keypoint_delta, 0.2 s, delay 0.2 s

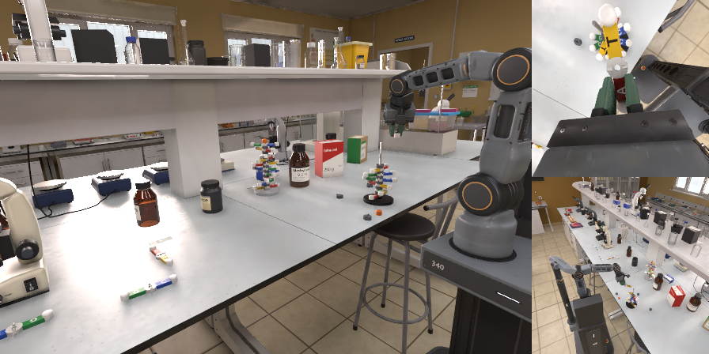R 478 153 1141, 8 91 41, 98 0 -19, 17. Base. Camera 1369, -1 26 97, 100 5 0

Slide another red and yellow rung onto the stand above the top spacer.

R483522573518498500487498506 B500500500
